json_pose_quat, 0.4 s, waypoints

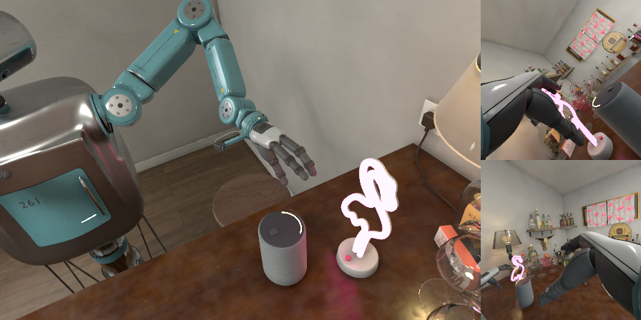R 335 39 1427, 13 87 -48, 90 10 42, 96, tips 15 -12 123, 21 106 124, 4 106 125. L 415 517 1253, 72 18 -67, -67 -6 -74, 96, tips 15 12 123, 21 -106 124, 4 -106 125. Camera 813 292 1717, -72 22 -66, 40 91 -14
{"right": {"position": [0.335, 0.039, 1.427], "rotation": [0.229, -0.490, -0.706, -0.458], "gripper": 0.096, "thumb": [0.015, -0.012, 0.123], "index": [0.021, 0.106, 0.124], "middle": [0.004, 0.106, 0.125]}, "left": {"position": [0.415, 0.517, 1.253], "rotation": [0.334, -0.689, 0.600, -0.232], "gripper": 0.096, "thumb": [0.015, 0.012, 0.123], "index": [0.021, -0.106, 0.124], "middle": [0.004, -0.106, 0.125]}}

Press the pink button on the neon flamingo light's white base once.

{"done": true}
